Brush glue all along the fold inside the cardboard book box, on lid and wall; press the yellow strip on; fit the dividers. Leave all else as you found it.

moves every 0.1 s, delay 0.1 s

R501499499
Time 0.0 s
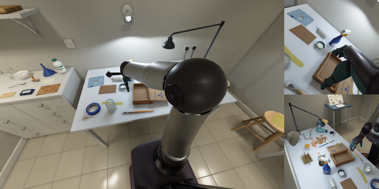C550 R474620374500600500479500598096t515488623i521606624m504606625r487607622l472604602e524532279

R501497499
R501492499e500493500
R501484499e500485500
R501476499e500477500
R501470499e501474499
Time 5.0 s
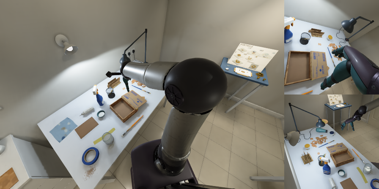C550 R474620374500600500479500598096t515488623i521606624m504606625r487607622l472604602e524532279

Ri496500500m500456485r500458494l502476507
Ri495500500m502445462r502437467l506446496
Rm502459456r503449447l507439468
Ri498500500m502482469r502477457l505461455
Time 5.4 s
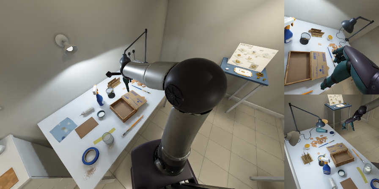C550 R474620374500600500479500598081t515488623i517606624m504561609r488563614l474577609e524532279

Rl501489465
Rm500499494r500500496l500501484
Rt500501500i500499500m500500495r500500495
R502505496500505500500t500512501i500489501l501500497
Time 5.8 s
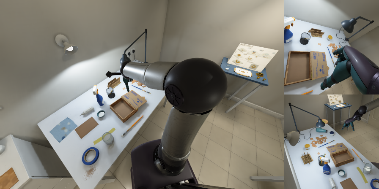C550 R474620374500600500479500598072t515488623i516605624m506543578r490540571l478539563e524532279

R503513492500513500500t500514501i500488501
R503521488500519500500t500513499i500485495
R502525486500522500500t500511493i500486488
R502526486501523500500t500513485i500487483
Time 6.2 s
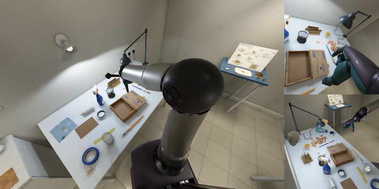C550 R474625372500600499494501600048t515503623i516588622m506544574r490540566l479539560e522532279

R503526486500524500500t501511485i501490488
R503526487501524500500t501511489i501490494
R503526487500524500500t501510495i501490499
R503526487500524500500i501495500
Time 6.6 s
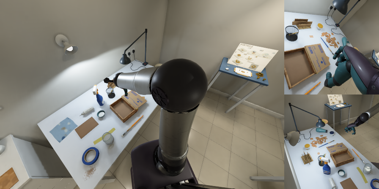C550 R475633368500600500519500598028t516516608i516575608m506544574r490540566l479539560e517533281

R503526486500524500500t500503499i500495500
R503526486500524500500i500497500
R503525486500524500500
R502525486500524500500t501503500i500499500
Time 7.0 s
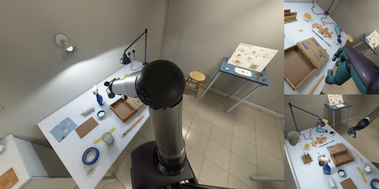C550 R475643364500600500546500589017t517523606i517567608m506543574r490540566l479539560e509536284

R503526486500524500500t501504500
R503526486500524499500t500502500i500497499r500501499l500500499
R503526486500524499500t500506498i501492497m500500498r500500498l500500498
R503526486500524500500t500502499i500497499m501500500r500500499l500500499
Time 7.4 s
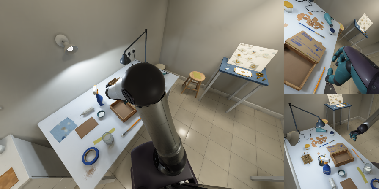C550 R476652359500600500569500572014t517526606i517566608m506543574r490540566l479539560e501539288

R503526486500523500500t500500501i499503501m500500501r500500501l500500501
R503526486500523500500l500500501
R503526487500523500500
R503526487500524500500i500501500
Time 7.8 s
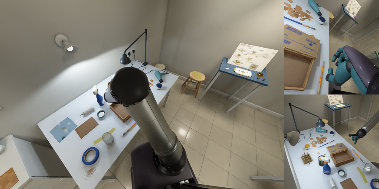C550 R476662354500600500588500547012t517528607i517566608m506543574r490540566l478539560e491546293

R503526486500524500500
R502526486500524500500
R502526486500524500500
R503526486500524500500
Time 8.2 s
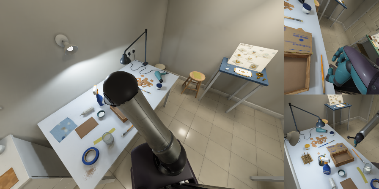C550 R477670350501600500597499523013t517527607i517567608m506543574r490540566l478539560e485551296

R503526486499523501500
R503526486499523501500
R503526486500524501500
R503526487500524500500e492519518
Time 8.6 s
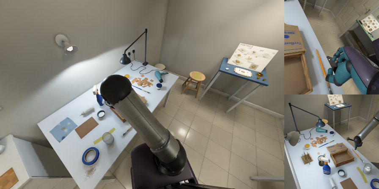C550 R478681345500600500600500491013t517527607i517567608m506543574r490540566l478539560e479559302

R503525487500524500500
R503525486500523500500
R503526486500523500500e489520510
R502526486500523500500e483522504
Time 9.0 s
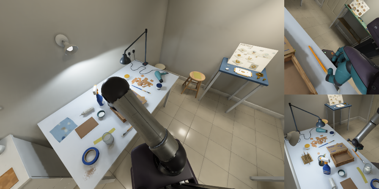C550 R478689341500600500594500467013t517527607i517567608m506543574r490540566l478539560e477564306

R503526486500524500500e479524499
R502527487500522501500e477526497
R502530489500520501500e477530497
R502526492500514501500e481526498
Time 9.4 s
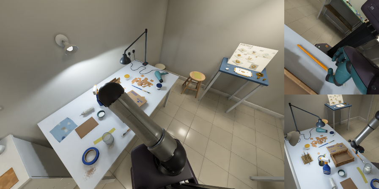C550 R479698336501600500581499442013t517527607i517567608m506543574r490540566l478539560e471572307

Re489517499
hold
hold
hold
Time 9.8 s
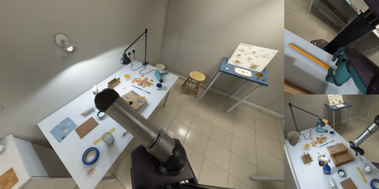C550 R479705334500600500573500432013t517527607i517567608m506543574r490540566l478539560e466578306

hold
hold
hold
R502499499
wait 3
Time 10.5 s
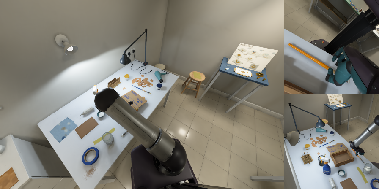C550 R479705334500600500574500432013t517527607i517567608m506543574r490540566l478539560e466578306

R501511502500501500500
R501522504
R501528503
R500525501
R500516500
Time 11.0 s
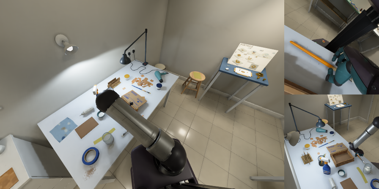C550 R479711335500600500573499432013t517527607i517567608m506543574r490540566l478539560e465583309

hold
hold
Rt500505500i500496501
hold
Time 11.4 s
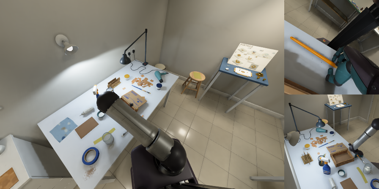C550 R479714335500600500573500431013t517527606i517567607m506543574r490540566l478539560e464586310

R501501499i501496501
Rt501502500i501496501
Ri500496500
Rt500501500i500496500
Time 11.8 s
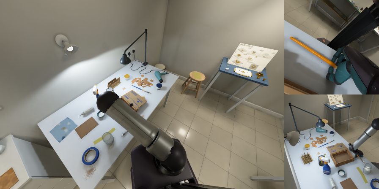C550 R479714335500600500573500431006t517532606i518562607m506543574r490540566l478539560e464586310

Rt500502500i500496500
Rt500503500i500496501
Rt500503500i500496501
Rt500500499i500499500r500500499
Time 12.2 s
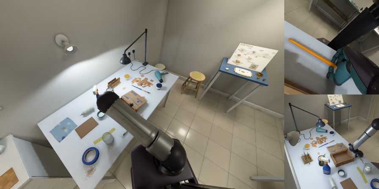C550 R479714335500600500573500431002t517534606i518559607m506543574r490540566l478539560e464586310

Rt501503498i501498498m500500497r500500497l501501498
Ri501497498
Rt501504499m500500497r500500497l501501497
Rm500500497r500500497
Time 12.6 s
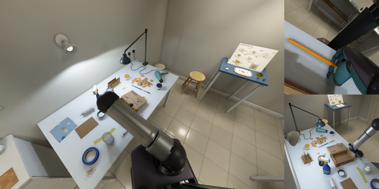C550 R479714335500600500573500431001t518535605i519558606m506543572r490540564l479540558e464586310

Rm500500497r500500497l500500498
Rm500500497r500500497l500500498
Rm500500497r500500497l500500498
hold
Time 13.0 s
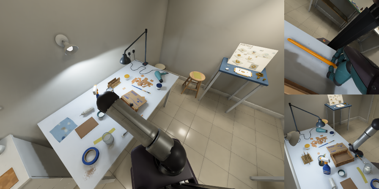C550 R479714335500600500573500431001t518535606i519558606m506543568r490540560l479540555e464586310

Ri500496499m500500497r500501497l500501498
R501498500t501507497i501493498m500501498r500501498
R501494500t501512494i502488495r500501499
R501487499t501514492i502487493m500501499r500501499l500501499
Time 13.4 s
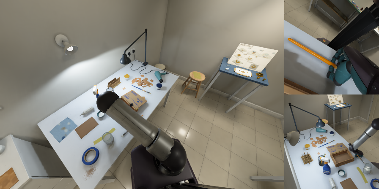C550 R479714335500600500573500432000t518535606i519557607m506544565r490541558l478541553e464586310

R501480499t501515492i502486492m500501498
R501471499r500501499l500501499
R501463499t503514493r500501499
R501465499t504514493
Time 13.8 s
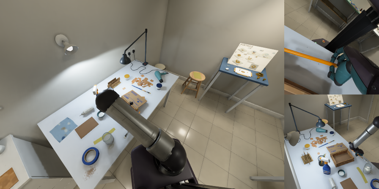C550 R479707335500600500573500432000t516536605i520557607m506545563r490542557l478542552e466581308

R501478499
R501491500
hold
R501499500
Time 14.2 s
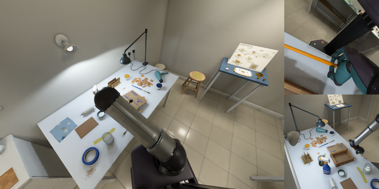C550 R479700335500600500573500432000t516536605i520557607m506545563r490542556l478542551e468575305

hold
R500499499500499500500
R494495499502493503500
R486491500505486505500
R481488500507481507500
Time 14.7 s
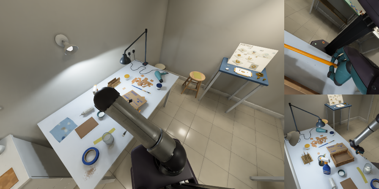C550 R477699335498600502578503437000t516536605i520557607m506545563r490542556l478542551e468573302

R479487500508480507500
R480487500507479508500
R480487501507479508500t505514493i502486491r499501499l500500499
R480487501507479508500
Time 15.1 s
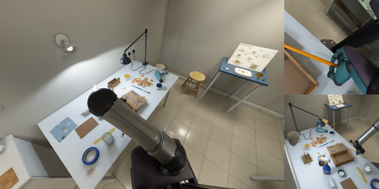C550 R469694336487599508590515459000t517536605i519557607m506545563r490542556l478542551e468566294

R479487501508479507500
R479487501508479507500
R479487501508479508500
R480488501507479508500
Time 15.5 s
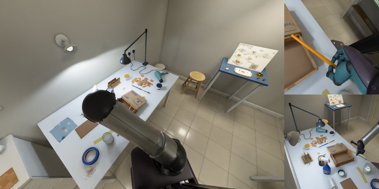C550 R462691337477597512595525481000t519536605i519557607m506545563r490543555l478542551e469562289

R480487501507479508500
R480487501507479507500
R480487502508479507500
R479487502508479508500
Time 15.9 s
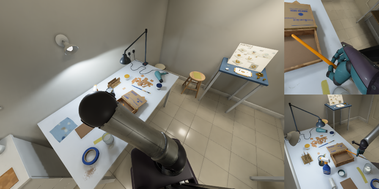C550 R454686338464592513593535511000t519536605i519557607m506545563r490543555l478542551e472556282

R480488502508479508500
R479488502507479508500
R480488502507479508500t501514493
R479487502507479508500
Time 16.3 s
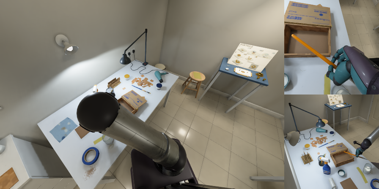C550 R446682339453588510584541537000t519536605i519557607m506545563r490543555l478542551e475553279

R479487501508479508500
R480488502508479507500
R480488502508479508500
R480489502507479508500
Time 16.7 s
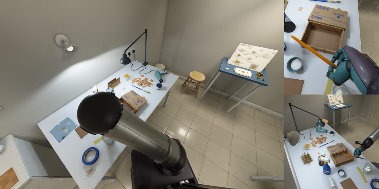C550 R439678339444583505570543557000t519536605i519557607m506545563r490543555l478542551e477551277

R479490502507479508500
R479490503507479508500
R479491503508479508500
R479491503508479508500
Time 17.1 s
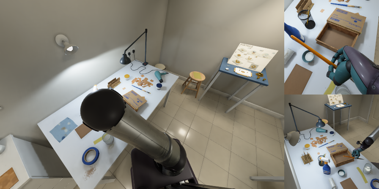C550 R430674340436577496546543578000t519536605i519557607m506545563r490543555l478542551e479550279

R479492503507479508500
R479493503507479508500
R479494503507479508500e500505517
R479495503508479508500
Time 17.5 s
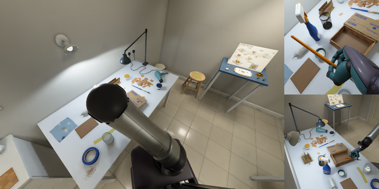C550 R423672341432572486524539589000t519536605i519557607m506545563r490543555l478542551e480550283

R479495503507479508500
R479496503507479508500
R479497504507479508500t501514494i503486490
R478498503508479508500
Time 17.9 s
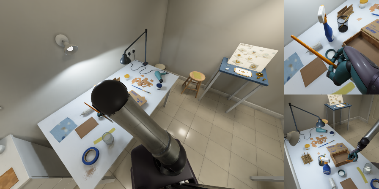C550 R414670342431567473494531595000t519536606i519557607m506545563r490543555l478542551e479554291

R478500503507479508500
R478501503507479508500e492517521
R478502503507479508500
R478503503508479508500
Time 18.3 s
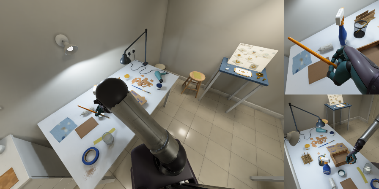C550 R406671342433563462467521592000t518536606i519557607m506545563r490543555l478542551e477559299

R478504503507479508500
R478506503507479508500
R478508503507479508500
R477510503507479508500
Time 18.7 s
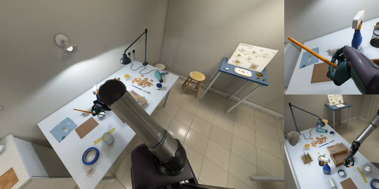C550 R398673343438561450443509582000t518536606i519557607m506545563r490543555l478542551e474568307

R479510503507480507500
R486507502505486505500
hold
hold
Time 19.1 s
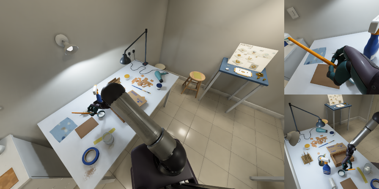C550 R392676344444561444429501571000t518536606i519557607m506545563r490543555l478542551e472575311

hold
hold
R493507506
R486515512
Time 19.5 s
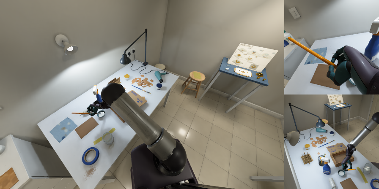C550 R391676344444561443429500570000t518536606i519557607m506545563r490543555l478542551e471577312

R486525512e488531508
R491529508
R496522503
hold
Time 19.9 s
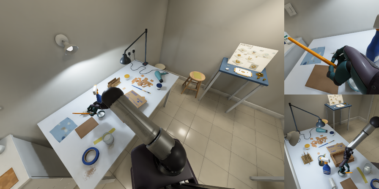C550 R388685347445561443428500570000t518536606i519557607m506545563r490543555l478542551e469585314

R501502500
hold
hold
R501499499
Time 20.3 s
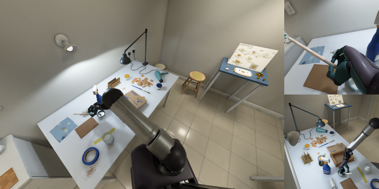C550 R387686348444561443429500570000t518536606i519557607m506545563r490543555l478542551e468587315

hold
hold
hold
R502483501
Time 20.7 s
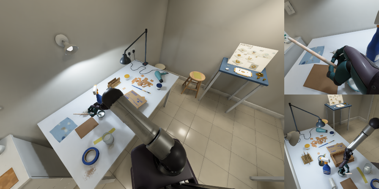C550 R387686348444561443429500570000t518536606i519557607m506545563r490543555l478542551e468587315

R506467504501500500500
R516458515502500499500
R529461526503500497500
R539472537504500496500
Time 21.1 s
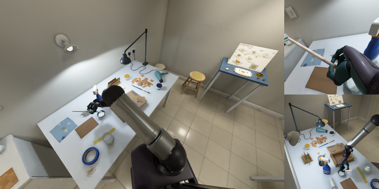C550 R392675352445563445429500570000t518536606i519557607m506545563r490543555l478542551e472578314

R545483543505500495500
R548492546505500495500
R548497547505500495500
R548501547505500495500
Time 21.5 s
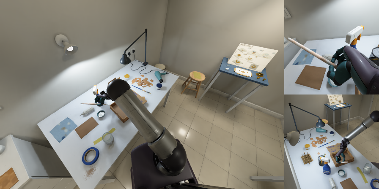C550 R405671366448568448429500570000t518536606i519557607m506545563r490543555l478542551e477575317

R549504547505500495500e511512519
R549505547505499495500
R547507545505500495500
R540510537504500496500
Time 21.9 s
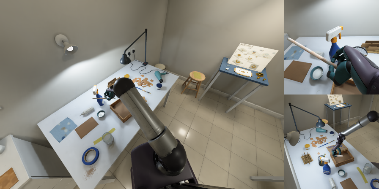C550 R423673384453575453429500570000t518536606i519557607m506545563r490543555l478542551e482580325

R530515527502500498500
R519514514496500504500
R512511504492500509500
R512506494492500509500
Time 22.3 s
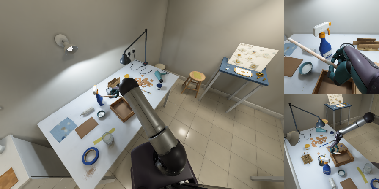C550 R431678391453574452429500570000t518536606i519557607m506545563r490543555l478542551e485584330

R515502487495500506500
R518500482
R519498481
R520499481
